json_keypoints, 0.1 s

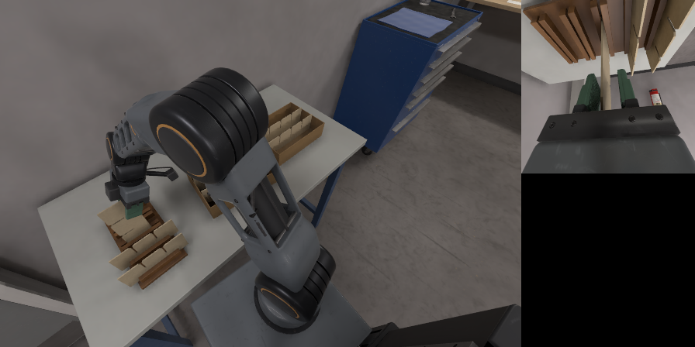R 447 212 156, -4 39 -92, -99 -11 0, 30. Base. Camera 0 122 698, 49 -36 -79, -59 -81 0
{"arm": {"points": [452.5, 165.3, 266.8, 472.4, 214.3, 156.1, 422.3, 209.0, 156.2]}, "base": [0.0, 0.0, 0.000]}

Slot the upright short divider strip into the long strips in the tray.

{"arm": {"points": [455.6, 133.4, 245.0, 472.6, 205.7, 147.5, 422.5, 200.3, 147.8]}}
